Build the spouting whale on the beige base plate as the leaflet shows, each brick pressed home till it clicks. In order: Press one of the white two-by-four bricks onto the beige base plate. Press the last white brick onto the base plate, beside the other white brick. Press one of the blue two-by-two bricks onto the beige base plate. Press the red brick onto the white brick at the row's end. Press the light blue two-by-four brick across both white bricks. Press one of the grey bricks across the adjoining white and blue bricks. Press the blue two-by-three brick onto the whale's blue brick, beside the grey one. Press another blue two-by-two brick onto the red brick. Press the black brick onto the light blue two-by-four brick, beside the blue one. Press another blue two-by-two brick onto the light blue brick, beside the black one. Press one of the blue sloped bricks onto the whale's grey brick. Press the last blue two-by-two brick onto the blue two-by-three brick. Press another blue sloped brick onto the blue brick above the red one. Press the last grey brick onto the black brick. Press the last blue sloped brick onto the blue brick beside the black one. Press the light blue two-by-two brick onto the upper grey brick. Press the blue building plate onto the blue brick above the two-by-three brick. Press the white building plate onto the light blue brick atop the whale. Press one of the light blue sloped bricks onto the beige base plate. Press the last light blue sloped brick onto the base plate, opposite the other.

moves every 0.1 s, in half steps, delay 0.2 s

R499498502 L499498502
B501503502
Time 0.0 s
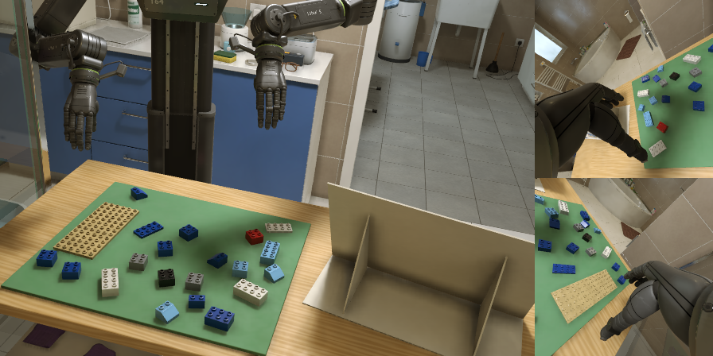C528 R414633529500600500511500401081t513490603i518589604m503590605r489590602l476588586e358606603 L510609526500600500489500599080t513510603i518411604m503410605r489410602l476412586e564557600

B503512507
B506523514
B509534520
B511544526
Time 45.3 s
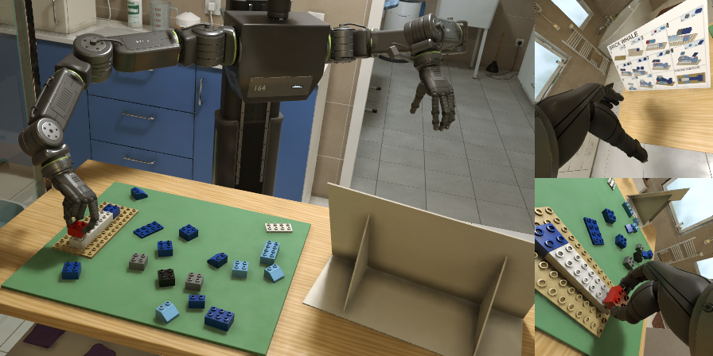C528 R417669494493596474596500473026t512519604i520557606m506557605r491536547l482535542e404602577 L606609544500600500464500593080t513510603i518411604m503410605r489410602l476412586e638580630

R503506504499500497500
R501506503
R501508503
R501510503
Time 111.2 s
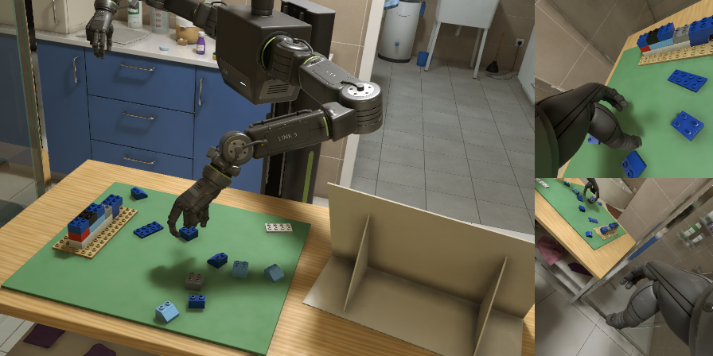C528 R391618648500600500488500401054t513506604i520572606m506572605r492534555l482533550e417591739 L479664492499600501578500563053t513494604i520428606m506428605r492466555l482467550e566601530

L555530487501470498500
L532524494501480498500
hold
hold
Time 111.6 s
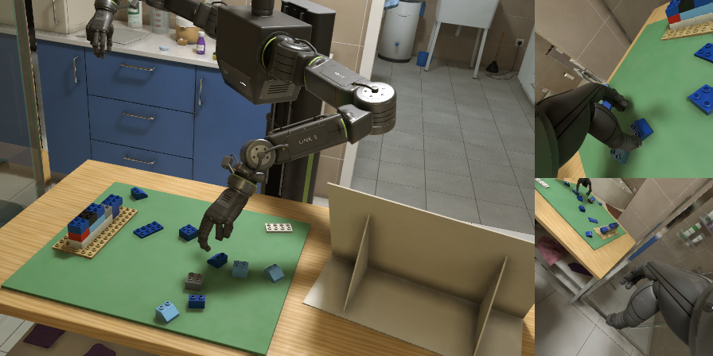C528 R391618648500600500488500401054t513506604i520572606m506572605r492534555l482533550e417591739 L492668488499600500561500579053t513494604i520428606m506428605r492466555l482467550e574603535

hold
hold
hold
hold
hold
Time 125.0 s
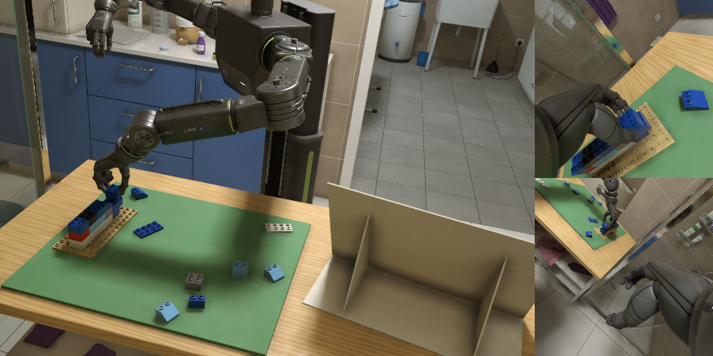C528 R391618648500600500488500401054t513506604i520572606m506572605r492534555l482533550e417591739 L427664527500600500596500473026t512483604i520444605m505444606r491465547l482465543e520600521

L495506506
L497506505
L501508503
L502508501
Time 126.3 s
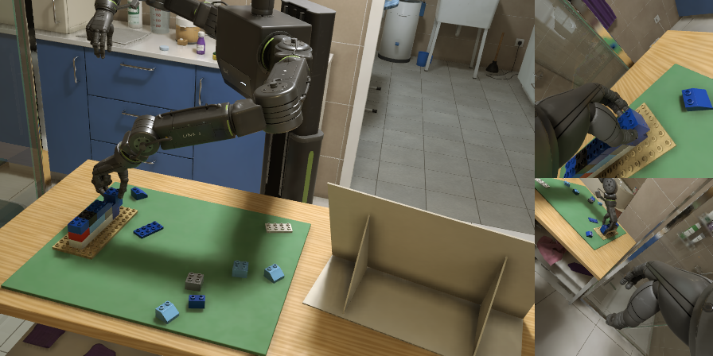C528 R391618648500600500488500401054t513506604i520572606m506572605r492534555l482533550e417591739 L425667528498600500596502471026t512483604i520445605m505445605r491465547l482465543e519602521

hold
hold
hold
L502500501t501487498i499506499m500506498
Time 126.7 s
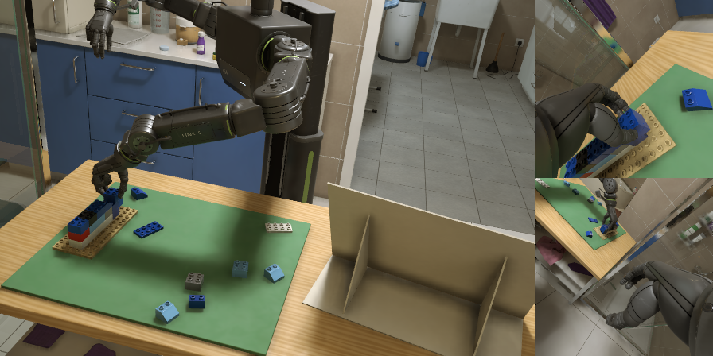C528 R391618648500600500488500401054t513506604i520572606m506572605r492534555l482533550e417591739 L425667528498600500596502471026t512483604i520445605m505445606r491465547l482465543e519602521

Lt500501500i500501500m500501500
L502498501i500499500m500499500
L504494502500502500500t500501500i500498500m500498500
L504474502t500501500i500498500m500498500
L506456505500506500500t500502500i500497500m500497500
L513454522500518500500t500506500i500491500m500490500r500500502l500500502
L521466544500530500500t500510500i500487500m500486499r500501503l500501503e510488498
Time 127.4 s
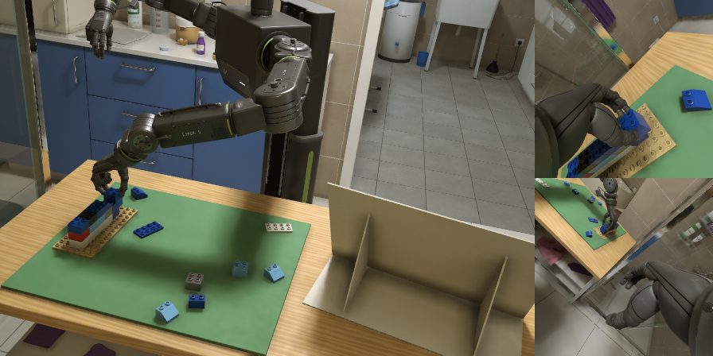C528 R391618648500600500488500401054t513506604i520572606m506572605r492534555l482533550e417591739 L425666528498600500596502471031t512486604i520442606m505442606r491465547l482465543e519601521

L529488559500540500500t500507500i500489500r500501506l500502505
L532504570501544498500t501503500
L535516573501546498500m501498500l500500503
L535524573501546498500r500500502l501500501
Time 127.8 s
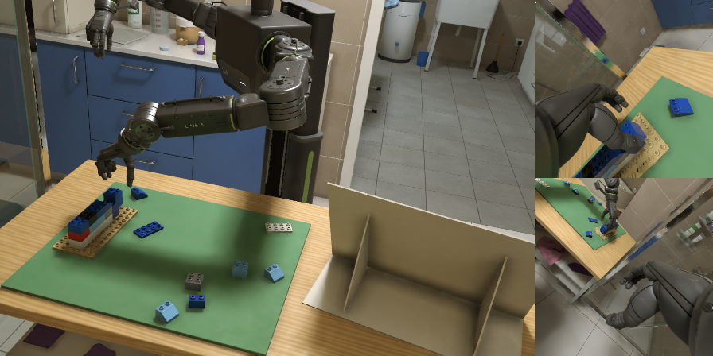C528 R391618648500600500488500401054t513506604i520572606m506572605r492534555l482533550e417591739 L428660533498600500591501459051t512494605i520430606m505430605r491466550l482466546e521600521

L534530571501546498500r500500502l501500501
L532534565501544498500
L526538551501538498500l500500501
L518536536500530500500r500500501l500500501
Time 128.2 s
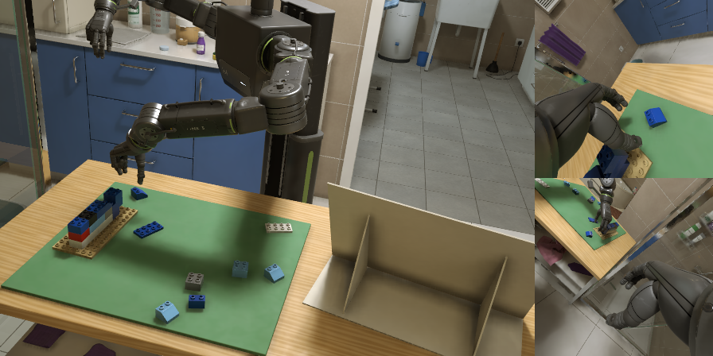C528 R391618648500600500488500401054t513506604i520572606m506572605r492534555l482533550e417591739 L433664544499600500578501437054t513494605i520428606m506428605r491466554l482467549e522602521

L511524519500520500500
L506514510
L503504504
hold
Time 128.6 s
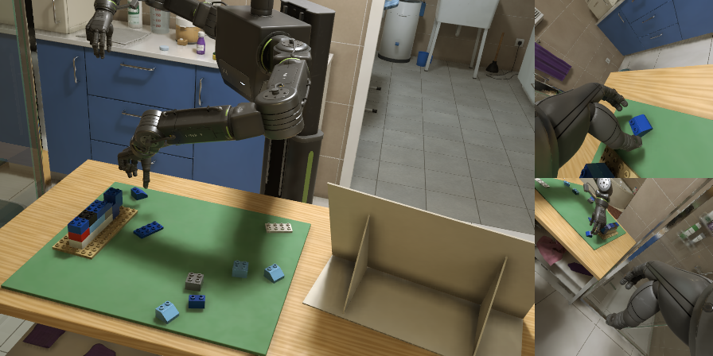C528 R391618648500600500488500401054t513506604i520572606m506572605r492534555l482533550e417591739 L436670551500600500565500424054t513494605i520428606m506427605r491466555l482467550e520605521

hold
L498512499t500497500i500502500m500503500
L495524497500498500500t500495500i500504500m500505500e483508503
L495540497m500505500e480512504
L496548498t500495500i500504500m500505500
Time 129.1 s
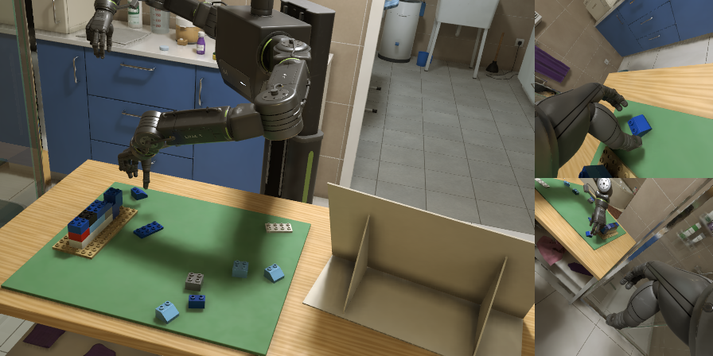C528 R391618648500600500488500401054t513506604i520572606m506572605r492534555l482533550e417591739 L436670551500600500564500423053t513494605i520428606m506428605r491466555l482467550e520605521

L500538500t500496500i500505500m500505500
Lt500496500i500505500m500505500
Lt499496500i500505500m500505500
L502502501t499496500i500506500m500505500
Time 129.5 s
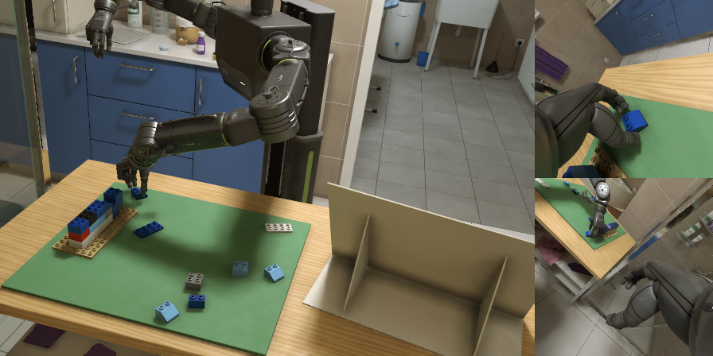C528 R391618648500600500488500401054t513506604i520572606m506572605r492534555l482533550e417591739 L435677551500600500564500423041t513488605i520434606m506435605r491466555l482467550e517607522

Lt500496500i500506500m500505500
Lt500496500i500506500m500505500
Lt501500500i500506500m500503500
Lt500494499i500503499m500502499
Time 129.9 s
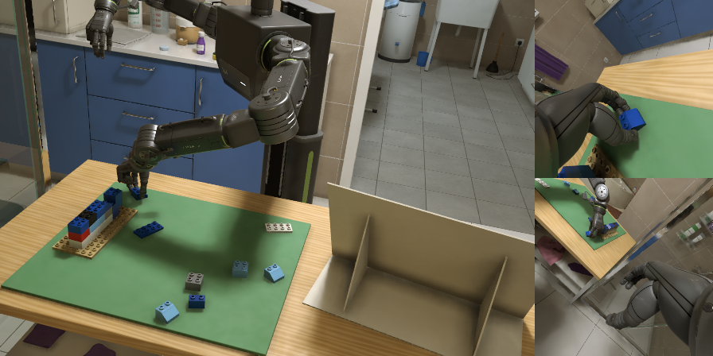C528 R391618648500600500488500401054t513506604i520572606m506572605r492534555l482533550e417591739 L435678551500600500564500423030t512484605i520441606m506441605r491466555l482467550e517608522

L503496499t501484496i499507497m499506497r500500498l500500498
L503494499t502475493i499510497m499509496l501500498
Lt502475493i499511497m499510496r500500497
L502492501500502500500i499513497m500511496l501500498
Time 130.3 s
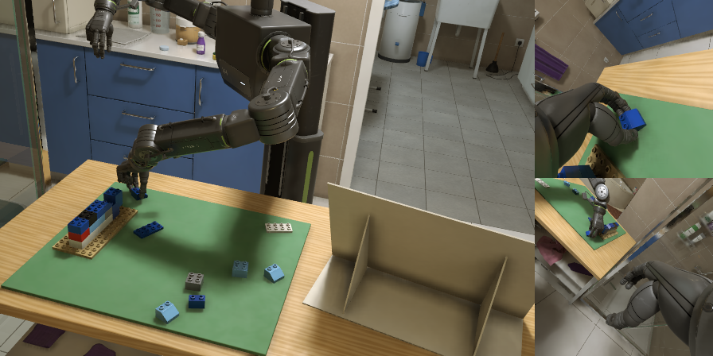C528 R391618648500600500488500401054t513506604i520572606m506572605r492534555l482533550e417591739 L435678551500600500564500423027t512482604i520443605m505443605r491466554l482467549e517608522

L502482501500514500500i498513496r500500498
L502470501500530500500r500500498l500500498
L503466504500550500500r500500498l500500498
L504468504500568500500
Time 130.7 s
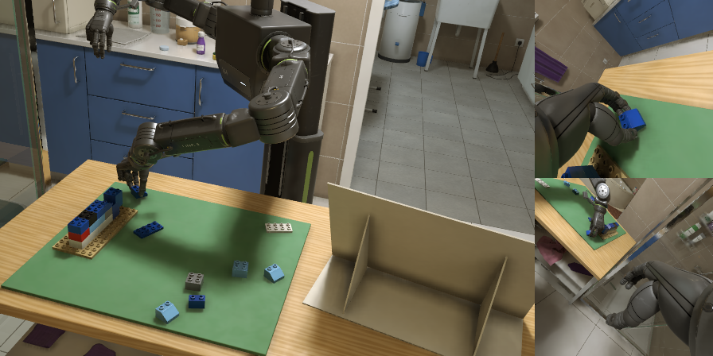C528 R391618648500600500488500401054t513506604i520572606m506572605r492534555l482533550e417591739 L435676551500600500562500421026t512482604i520443605m506443605r492466552l483467547e517608522

L507484508500580500500t503475492r500500498l500499498e443502512
L507500508500586500500
L507516508500588500500
L505524507501586498500r500499498l500499499e422502526
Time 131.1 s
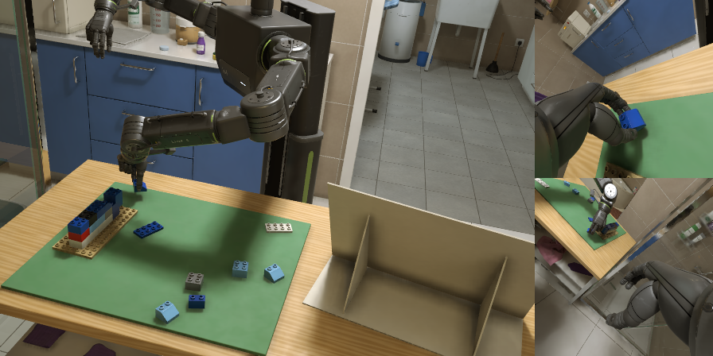C528 R391618648500600500488500401054t513506604i520572606m506572605r492534555l482533550e417591739 L436672551500600500529500404026t512482604i520443605m506443605r492466550l482466544e512608523

L504528504501574498500e424496527
L503526504501558498500e434488525
L502520501500536500500
hold
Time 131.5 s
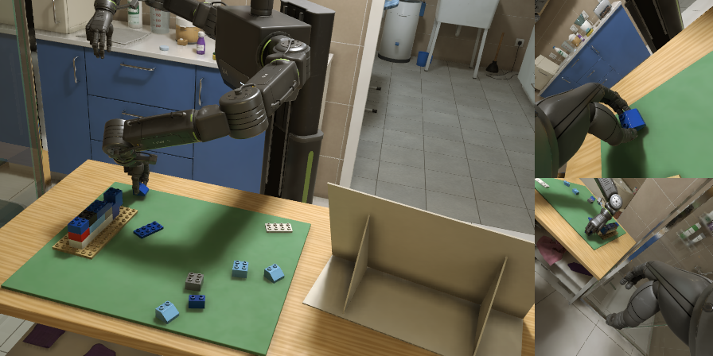C528 R391618648500600500488500401054t513506604i520572606m506572605r492534555l482533550e417591739 L436676552500600500489500401026t512482604i520443605m506443605r492466548l482465543e501609526

Lr500499499
hold
hold
hold
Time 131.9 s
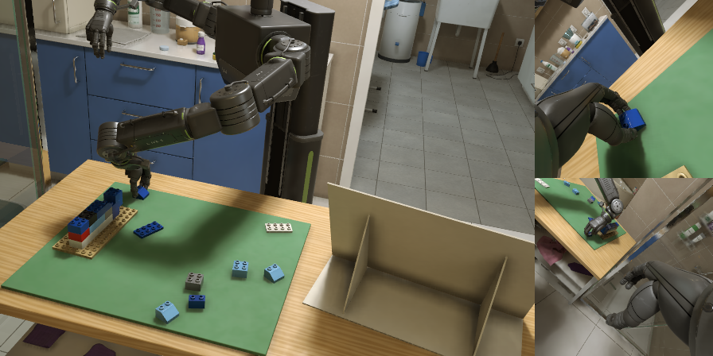C528 R391618648500600500488500401054t513506604i520572606m506572605r492534555l482533550e417591739 L436678552500600500474500403026t512482604i520443605m506443605r492465547l482465543e496608528

hold
hold
L503500499
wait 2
Lt502488497i499506498m500506498
L502498501t500501500i500501500m500501500e495492502
Li500499500m500499500e495488502
L502496501t500501500i500498500m500498500
Lt500501500i500498500m500498500
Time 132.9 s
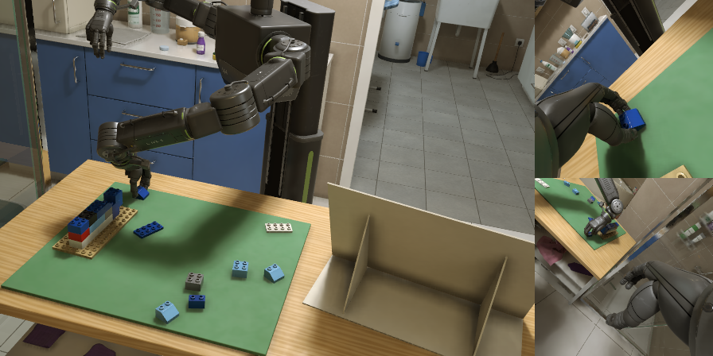C528 R391618648500600500488500401054t513506604i520572606m506572605r492534555l482533550e417591739 L436678552500600500474500403027t512482604i519443605m506442605r492465547l482465543e496607528

L503494499t500502500i500497500m500497500
L504478500500494500500t500507500i500492500m500492500r500500502l500500501
L504462500499486502500t501510500i500488500m500488500r500501503l501502503e516478490
L502460501501464503500r500502506l500502505e535472484
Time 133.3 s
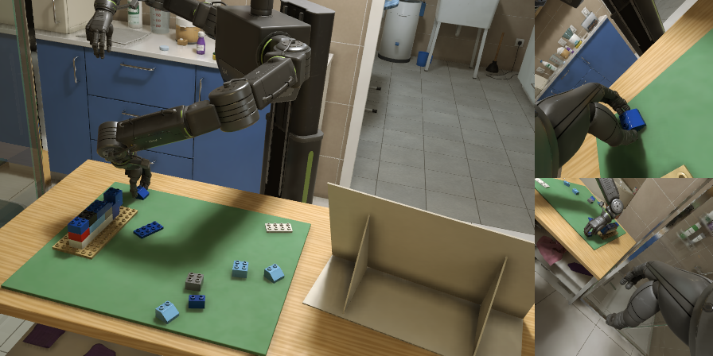C528 R391618648500600500488500401054t513506604i520572606m506572605r492534555l482533550e417591739 L436678552500600500474500403032t512485604i520440605m506440605r492465547l482465543e495606528

L504472502500442504500t500504500r500501505l500501502e558482478
L504482500501426507500t500501500r500500503l500500501
L504488500501418507500r500500502l500500501
L504488502500414509500r500500502
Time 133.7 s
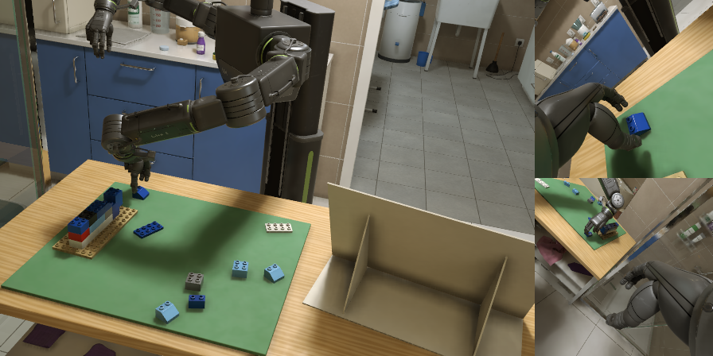C528 R391618648500600500488500401054t513506604i520572606m506572605r492534555l482533550e417591739 L436673552499600500489500401053t513494604i520428605m506428605r492466552l482467547e500602526

L502488501498414508500
L501490503498414508500l501500502e563474487
L501490503498414508500r500500501e550462494
L503490504496414507500e540456495
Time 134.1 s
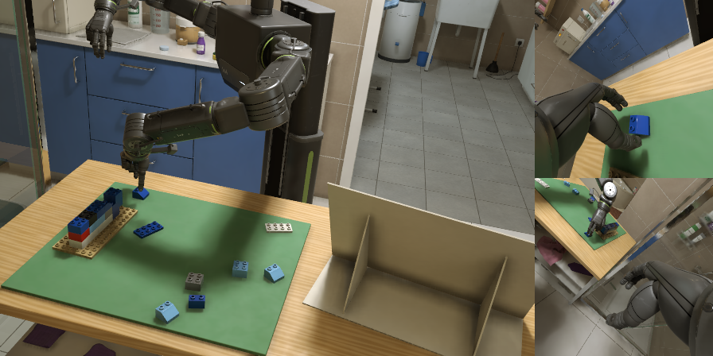C528 R391618648500600500488500401054t513506604i520572606m506572605r492534555l482533550e417590739 L437671552496600497535499406053t512494604i520428605m506428605r492466555l482467548e513601522

L503488504496414507500e535466497
L503488504496416507500e528484498
L502488505497416505500
L499488506496414504500
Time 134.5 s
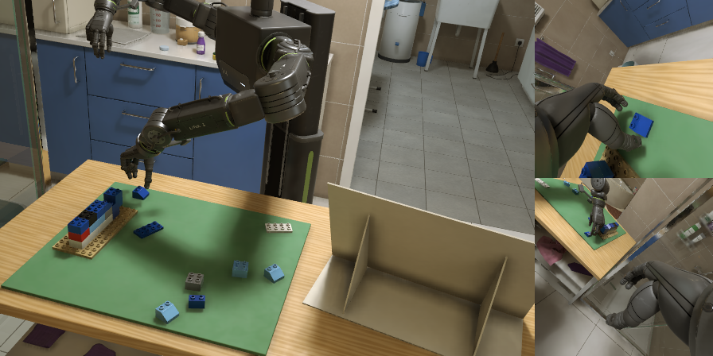C528 R391618648500600500488500401054t513506604i520572606m506572605r492534555l482533550e417591739 L437670551495600492570498428053t513494604i520428605m506428605r492466556l482467550e520595521

L496488503495412506500
L494486499492412507500
L494488499492412507500
L495492497491412504500
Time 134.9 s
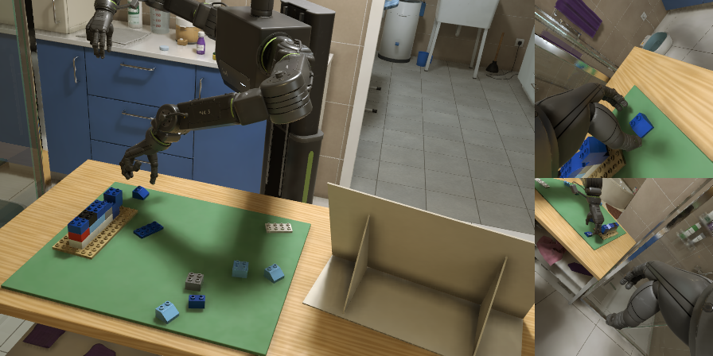C528 R391618648500600500488500401054t513506604i520572606m506572605r492534555l482533550e417591739 L437669552499599488596498473053t513494604i520428605m506428605r492466556l483467550e522596521

L496498498492412503500e429512512
L496502500491412500500e414500515
L497506501492412498500e400486522
L497508501493414496500e386458535
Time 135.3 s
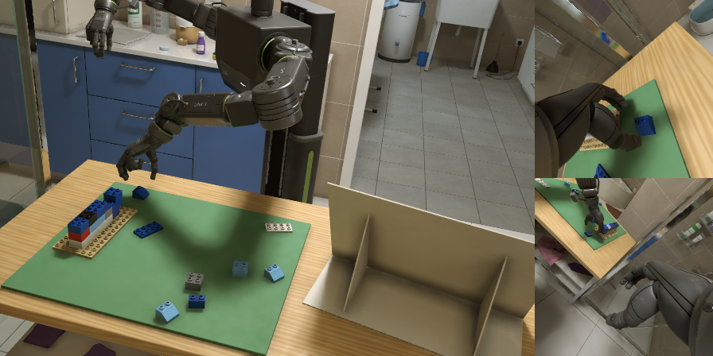C528 R391618648500600500488500401054t513506604i520572606m506572605r492534555l482533550e417591739 L437668552504599484598499520053t513494604i520428605m506428605r492466556l483467550e517600521

L499510502492414494500e372420550
L499506497492414494500e363398573
L501504494490412493500e371400583
L502502492491412491500e386418589
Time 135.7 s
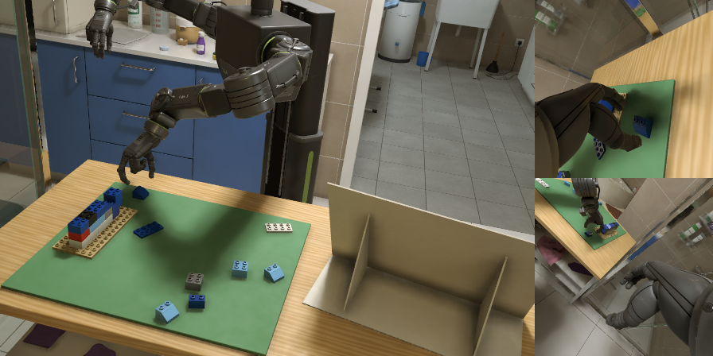C528 R391618648500600500488500401054t513506604i520572606m506572605r492534555l482533550e417591739 L436669552511598485582499558053t513494604i520428605m506428605r492466556l483467550e500595526

L501502494493416492500e405442582
L500500496495438493500
L501498498497464496500
hold
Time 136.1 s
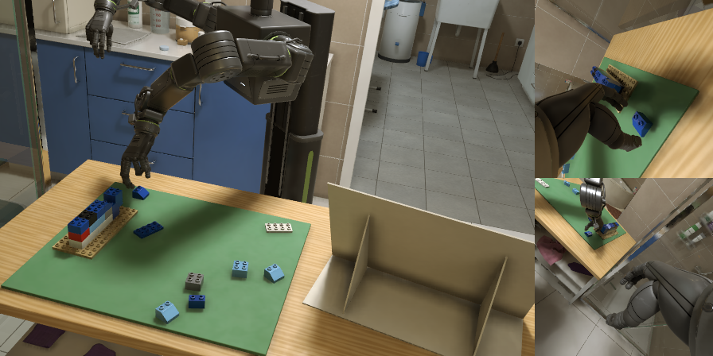C528 R391618648500600500488500401054t513506604i520572606m506572605r492534555l482533550e417591739 L436671552522597491542499591053t513494604i520428605m506428605r492466556l483467550e482581538

hold
hold
hold
L504510497500502500500t500497500i500502500m499503500e491498509
